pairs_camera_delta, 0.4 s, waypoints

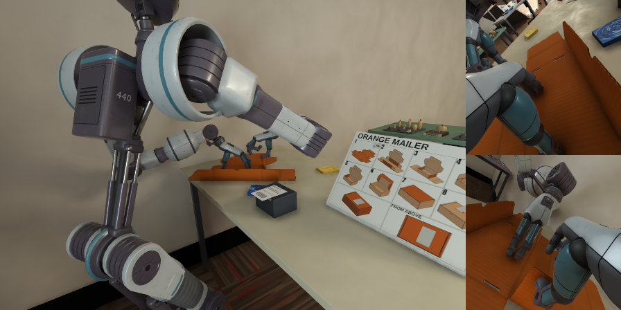R 136 4 1341, -26 91 32, -96 -28 2, 34, tips 20 21 139, 23 96 141, 8 54 93. L 17 83 1305, 11 95 30, -99 9 7, 114, tips 22 13 152, 30 -123 155, 6 -121 152. Base. Camera 481, -9 -95 -29

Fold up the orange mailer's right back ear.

R: position x=-24 y=+17 z=+17 rotation rx=+0.1 ry=+10.5 rz=-1.7 thumb thumb_x=+5 thumb_y=-1 thumb_z=+0 index index_x=+0 index_y=+0 index_z=+0 middle middle_x=+0 middle_y=+0 middle_z=+0 | L: position x=-1 y=+26 z=+7 rotation rx=-1.0 ry=-0.2 rz=+1.7 grip=-4 thumb thumb_x=+0 thumb_y=-5 thumb_z=+1 index index_x=+0 index_y=+1 index_z=+1 middle middle_x=+0 middle_y=-3 middle_z=+2
